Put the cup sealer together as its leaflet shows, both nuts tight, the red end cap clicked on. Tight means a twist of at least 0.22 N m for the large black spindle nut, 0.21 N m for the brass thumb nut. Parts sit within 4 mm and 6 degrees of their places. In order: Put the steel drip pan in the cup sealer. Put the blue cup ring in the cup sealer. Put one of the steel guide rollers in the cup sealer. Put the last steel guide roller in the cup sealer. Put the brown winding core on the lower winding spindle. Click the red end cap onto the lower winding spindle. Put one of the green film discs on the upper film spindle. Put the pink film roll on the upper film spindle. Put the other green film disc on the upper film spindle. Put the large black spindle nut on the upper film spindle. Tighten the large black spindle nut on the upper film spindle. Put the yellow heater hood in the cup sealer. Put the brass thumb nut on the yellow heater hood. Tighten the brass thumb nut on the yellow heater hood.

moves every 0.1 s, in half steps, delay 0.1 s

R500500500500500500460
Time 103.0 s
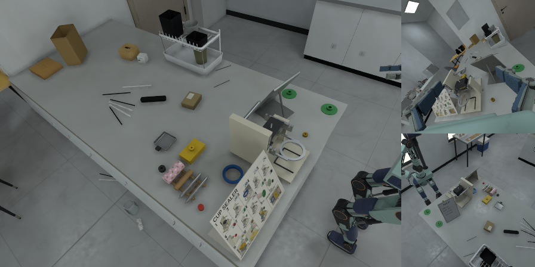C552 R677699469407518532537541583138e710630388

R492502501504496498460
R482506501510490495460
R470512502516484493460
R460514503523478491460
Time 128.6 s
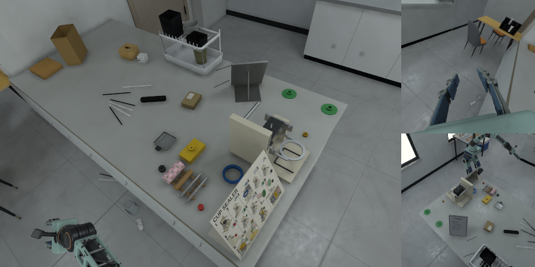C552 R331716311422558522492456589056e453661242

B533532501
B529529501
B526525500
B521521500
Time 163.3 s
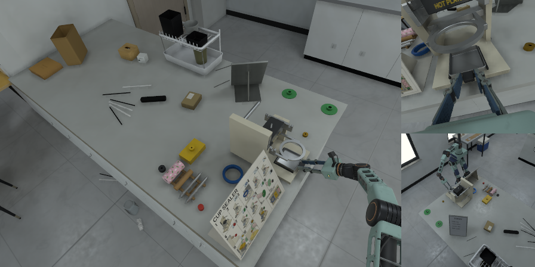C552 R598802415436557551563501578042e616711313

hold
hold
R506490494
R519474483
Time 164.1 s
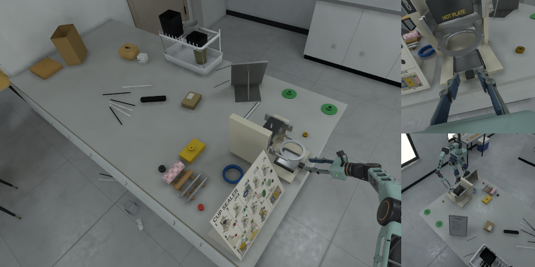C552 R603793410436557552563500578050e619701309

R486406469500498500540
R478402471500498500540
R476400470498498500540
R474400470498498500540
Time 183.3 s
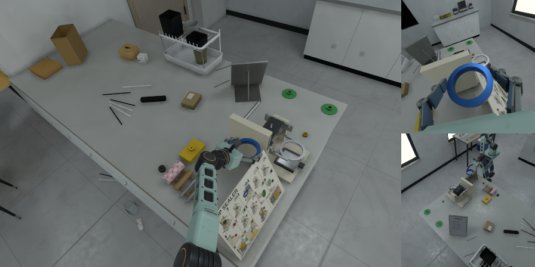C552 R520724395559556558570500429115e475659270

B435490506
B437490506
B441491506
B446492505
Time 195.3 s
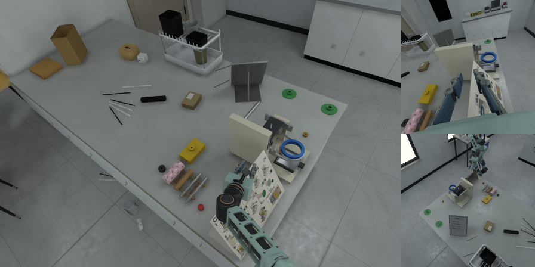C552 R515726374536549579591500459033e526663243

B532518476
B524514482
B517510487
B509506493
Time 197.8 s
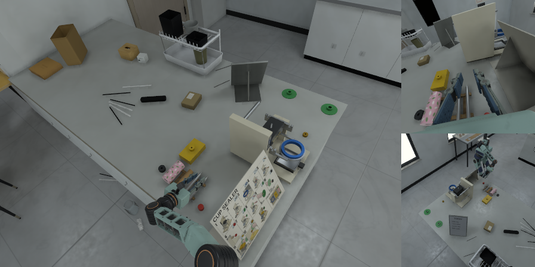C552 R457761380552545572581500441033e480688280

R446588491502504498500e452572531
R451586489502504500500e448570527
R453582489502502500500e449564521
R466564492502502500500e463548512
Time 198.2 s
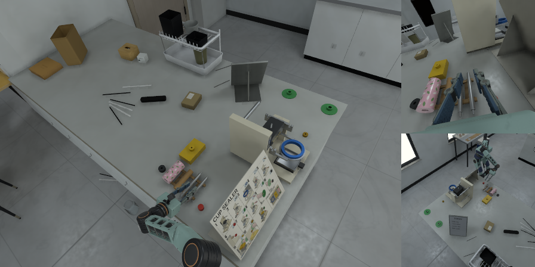C552 R445780378555543571579500439033e469704287

R476542494e478536507
R490520497500500500500e490520503
R496506498e496506502
hold
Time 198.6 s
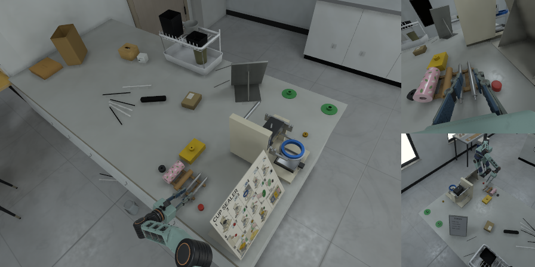C552 R440791377556543571578500438033e463712289

hold
hold
hold
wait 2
R509524511
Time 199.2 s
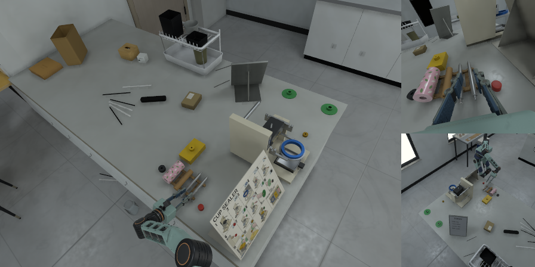C552 R440791377556543571578500438033e463712289

R519548521
R522562527
R520556525
R517546519
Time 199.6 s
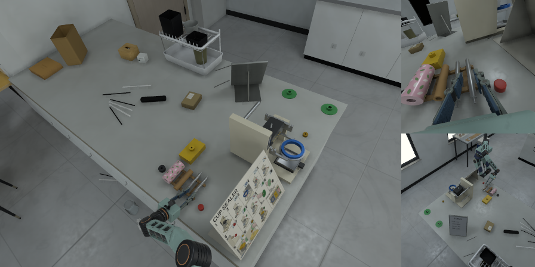C552 R443799381556543571578500438033e462718289

R511532513502500500500
R506516506
hold
hold
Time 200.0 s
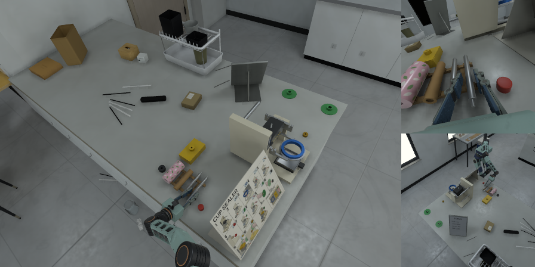C552 R446806384557542571578500437033e460724290

R500500500498500500467
R500500500
hold
hold
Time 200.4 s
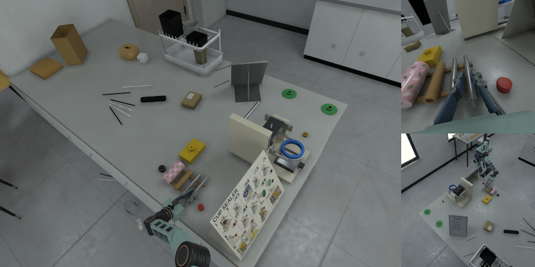C552 R446806384557542571578500437017e460724290

hold
hold
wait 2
R500472500
R500444500
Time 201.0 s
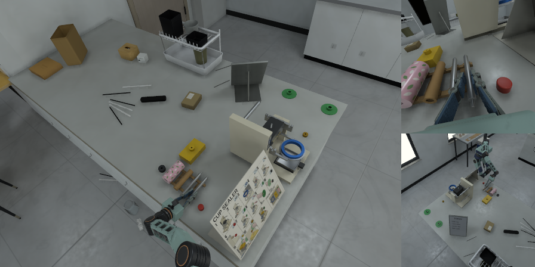C552 R446806384557542571578500437017e460724290

R504420500500498500500
R508412501500494502500
R516406501500484504500
R524406502498476506500e582412471
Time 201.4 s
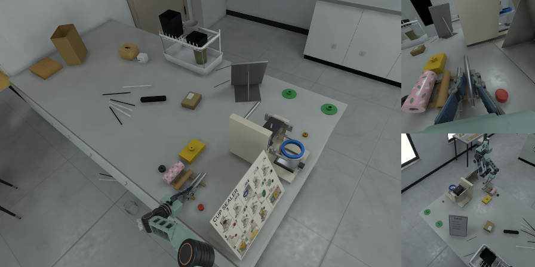C552 R447791384554543572580500440017e466712289

R530408502498470506500
R534414502497466508500
R536416500497464508500
R540412499497464508500
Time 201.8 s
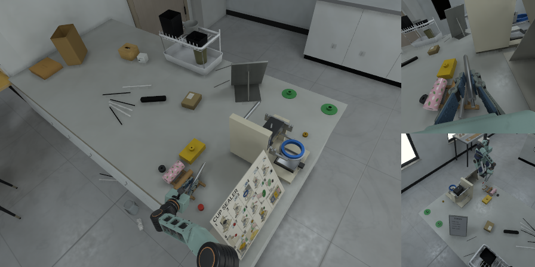C552 R451773384538546580589503455017e485692280

R542408499497464508500
R542408501495464510500e568432414
R544406501495464510500
R546406499497466508500
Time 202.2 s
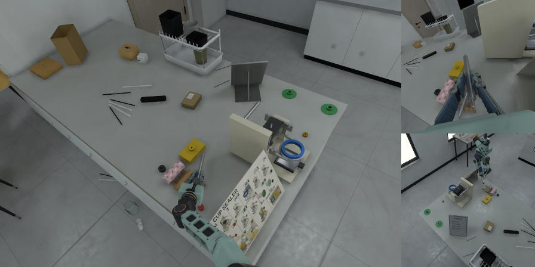C552 R461752384509551586598509484017e501674262

R538418496498470506500
R528434496498476506500
R522442499500480506500
R526426498502476506500e411436482
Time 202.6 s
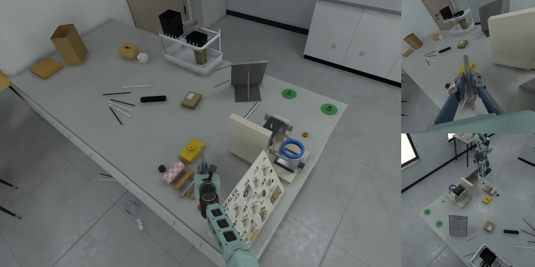C552 R470735383486553584599515507017e500659248

R531408492500470506500e429454485
R525410482496468506500
R515422479496468508500
R503444480497472508500
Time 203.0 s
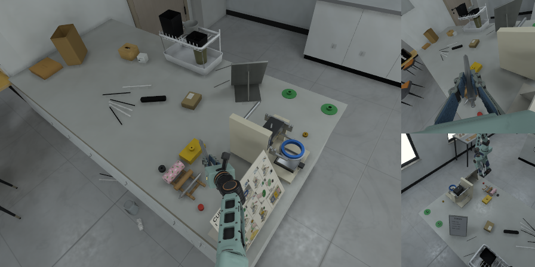C552 R475717381466552578594520527017e486649245

R495464482498478506500
R493484490500488504500
hold
R500500500
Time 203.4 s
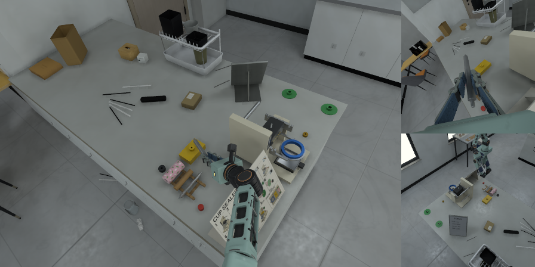C552 R475708377453552571588524541017e488650245

hold
hold
B497499503
B490496510
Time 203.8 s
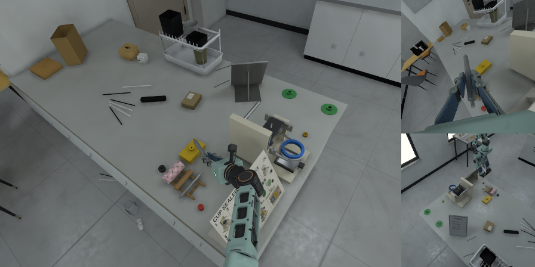C552 R475708377452552571588524542017e488650245

B481491520
B473487531
B464483541
B458479548
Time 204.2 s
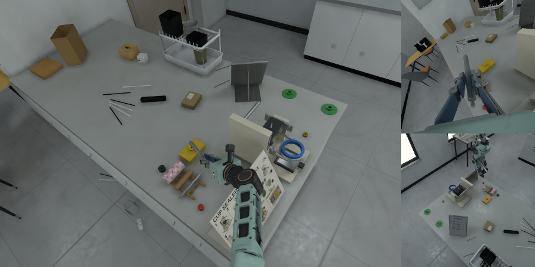C552 R472708375447552567584524548017e493650244

B452476554
B446473560
B443472564
B441470567
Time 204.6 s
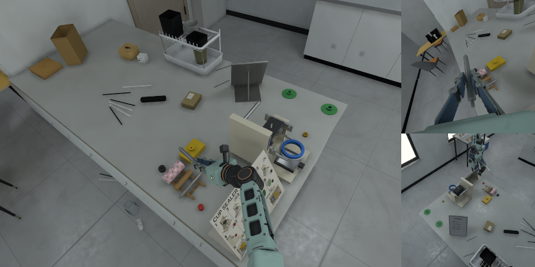C552 R465708370436552557575524562017e508650245

B440469569
B441470567
R500500500 B444471564
B447473561
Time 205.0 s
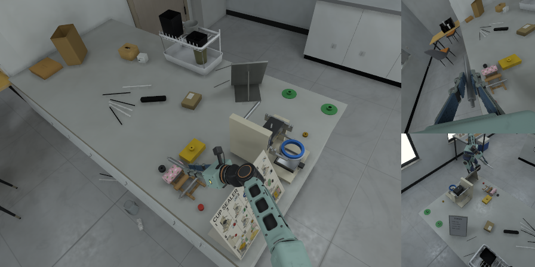C552 R459708364427552544562524574017e525650249

B450475557
B456478550
B463482542
B470486534
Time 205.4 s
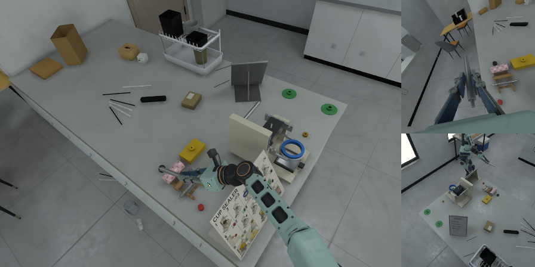C552 R453708356420552530547524585017e539650255

B479491524
B489495513
B496497506
B494494511
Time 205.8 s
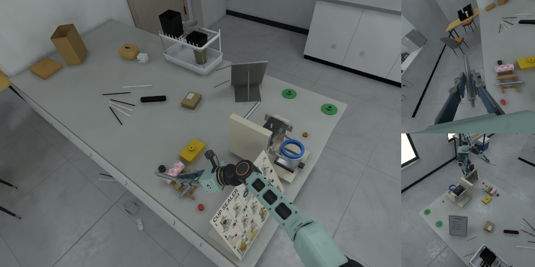C552 R451708353418552524541524588017e545650259

B486487524
B478479539
B472472550
B468468557
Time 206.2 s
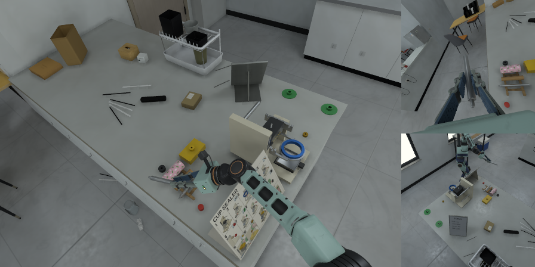C552 R445708350416552517534524591017e546650263

B467467560
B467467560
B469469556
B474474548
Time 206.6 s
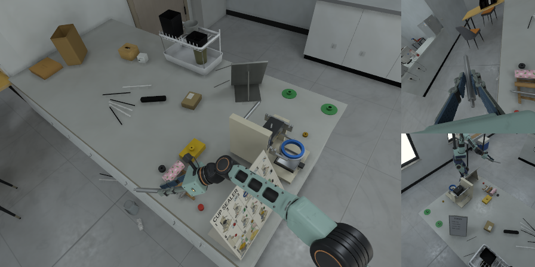C552 R434708343415552502517524596017e549650276

B480480537
B487487524
B494494510
B498498501
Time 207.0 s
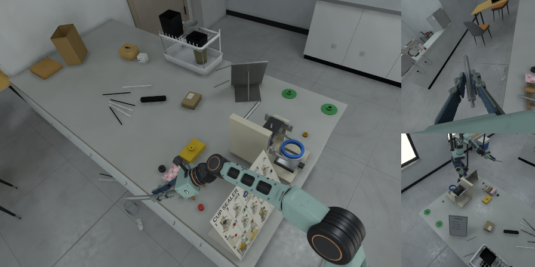C552 R428708339415552493507524597017e549650284

B495498499
B490494499
B485490500
B481488500
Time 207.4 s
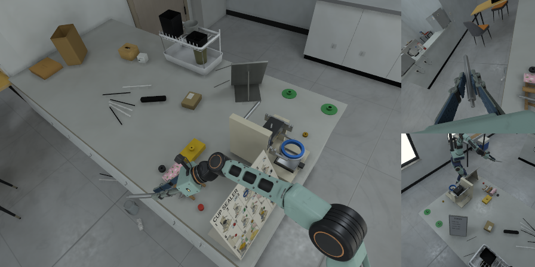C552 R430708342415552494507524597017e551650287

B477485501
B473483501
B469480500
B466478500
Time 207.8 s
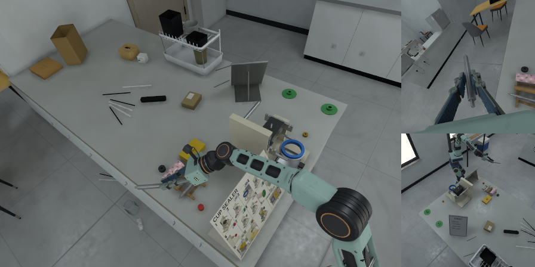C552 R437708352415552493507524597017e557650296

B463476500
B460474501
B457472501
B453470501
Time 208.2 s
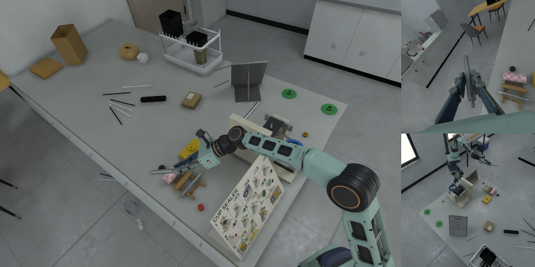C552 R449708368415552493507524597017e568650312

B451469500
B449467500
B446465500
B445465501
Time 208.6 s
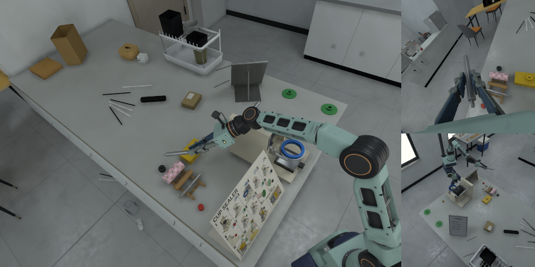C552 R462708386415552493507524597017e583650333

B442463501
B442462501
B441462500
B439461500
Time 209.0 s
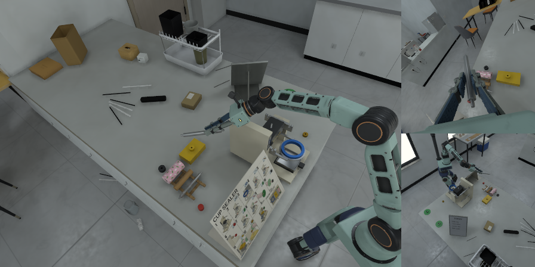C552 R479708411415552493507524597017e600650357

B439461501
B438460501
B439460501
B440461500
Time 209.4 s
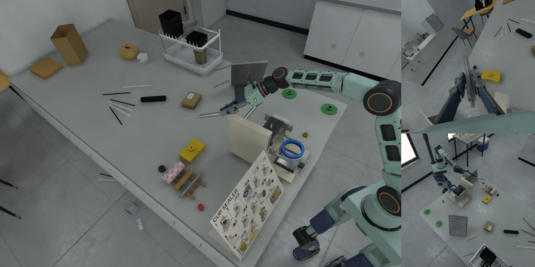C552 R497708437415552493507524597017e618650383

B439461500
B439462501
B442463501
B443463501
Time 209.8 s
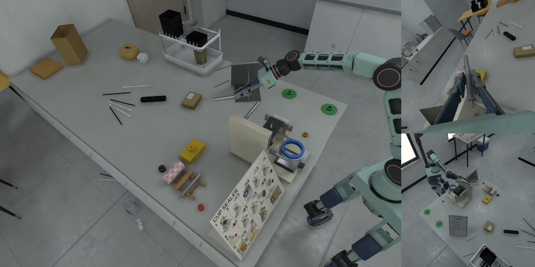C552 R517708466415552493506524597017e636650409

B445464500
B448466500
B449467501
B452470501
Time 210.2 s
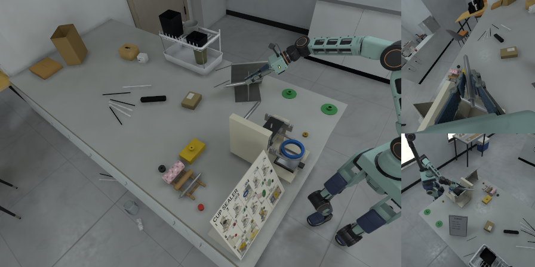C552 R533708489415552492506524597017e653650434

B455472500
B457473500
B461474501
B464477501
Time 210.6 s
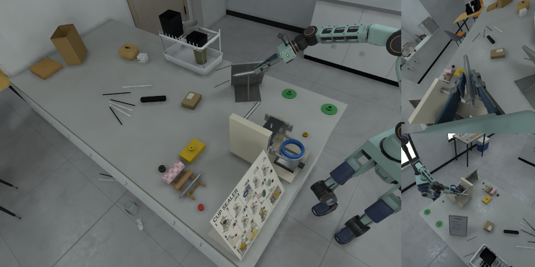C552 R546708508415552492506524597017e666650453

B468479500
B471481500
B475484500
B479487500
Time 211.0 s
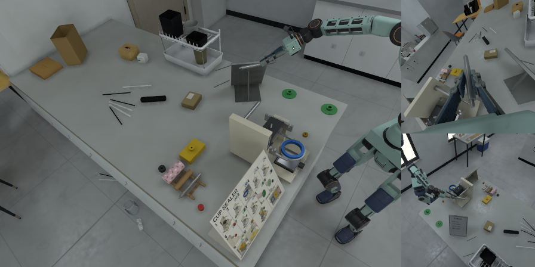C552 R555708522415552492506524597017e676650468

B483489500
B487492500
B491494500
hold
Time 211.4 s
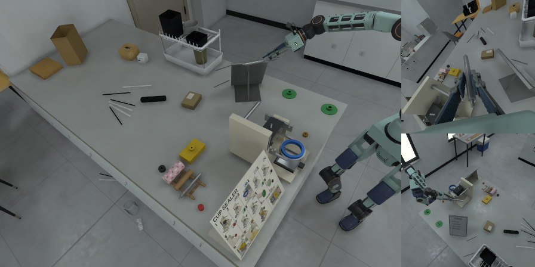C552 R560708529415552492506524597017e681650475

hold
hold
hold
hold
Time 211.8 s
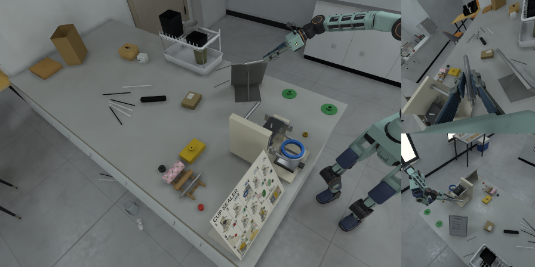C552 R560708529415552492506524597017e682650476

hold
hold
R515496477498494500500
R531496450496488500500
R535498426494480502500
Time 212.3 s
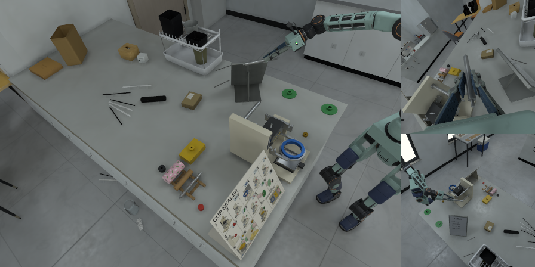C552 R561708527415552490504525597017e683649476

R526508411492470501500
R506526406490464501500
R488542409490462501500
R476552408490462501500
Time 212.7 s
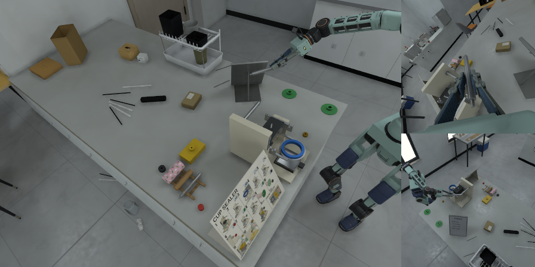C552 R566710509418550472485529594017e686647474

R473558412492464501500e465544542
R473562418492464501500e459552546
R471566422490464501500e447562543
R467570426490464501500e437574540
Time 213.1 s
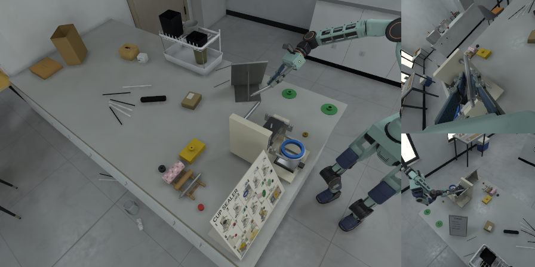C552 R561722490429547447460535584017e678656483

R466572430490464501500
R466574436490466501500
R466580442492470503500
R471580452494478504500
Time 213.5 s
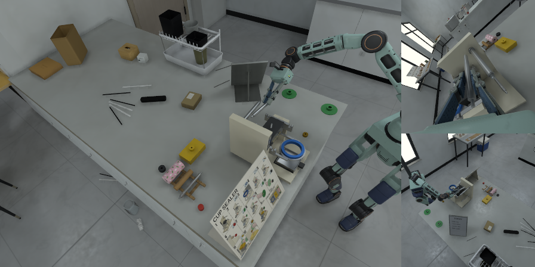C552 R555736476445542428440540569017e663675490

R478580465496486502500
R487566479498492500500
R493546490
R498522498
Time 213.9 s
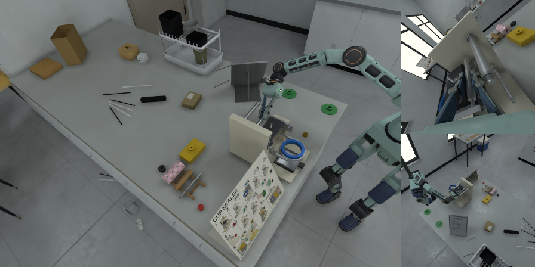C552 R548755466457537418429542556017e651691491

hold
R500500500
hold
hold
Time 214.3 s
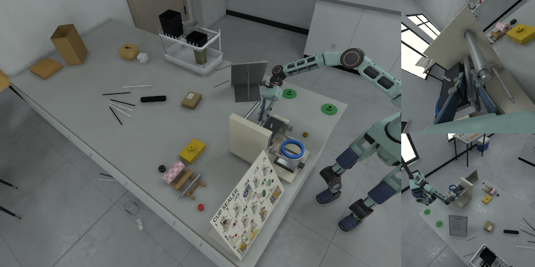C552 R548758466457538418429542557017e650693491

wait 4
R502510500
R502520500498500502500
R502524500
R500522500
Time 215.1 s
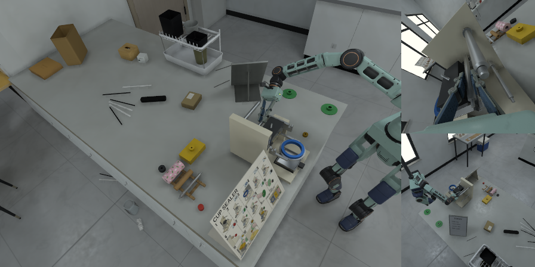C552 R548760466457537418429542556017e650694492

R500522500
R500520500
R500510500
hold
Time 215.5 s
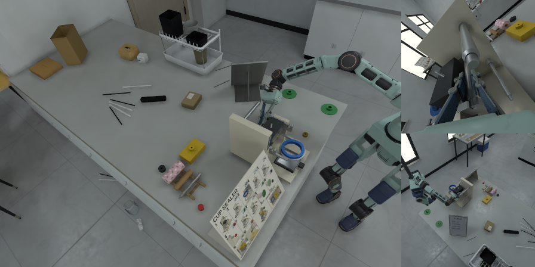C552 R548765466457537418429542556017e649698492

hold
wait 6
R500500500500500500510
R500500500500500500508
hold
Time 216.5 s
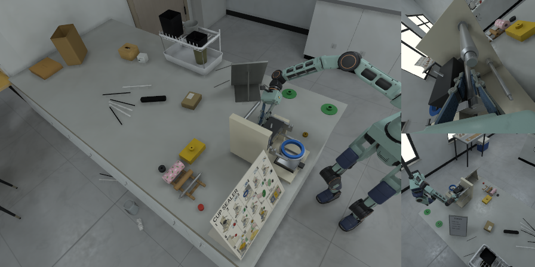C552 R548765466457537418429542556017e649698492

hold
R505494510
R514480527
R523466544
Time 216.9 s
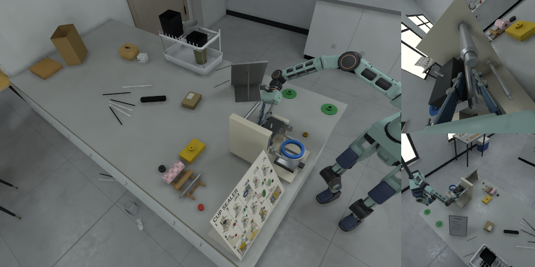C552 R549765467457537418429542556025e650698493

R529458550502502498500
R533448550502508498508
R539436549502516496500e557432512
R545424551504522494500e572412503
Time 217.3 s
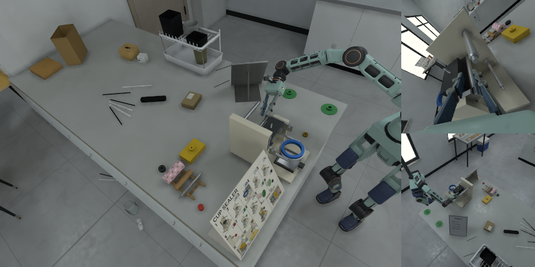C552 R554756477455538419431542559026e656691495

R547418547506526494500
R547418547506528492500
R545420549506528492500
R543422555506530492500
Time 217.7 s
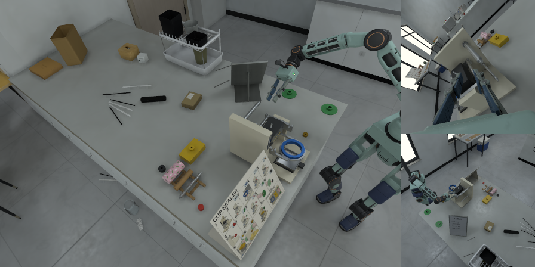C552 R563741486443542430444542571033e672670492

R542422559508530493500
R538424561508530493500
R534426568506532492500
R532434572506532492500
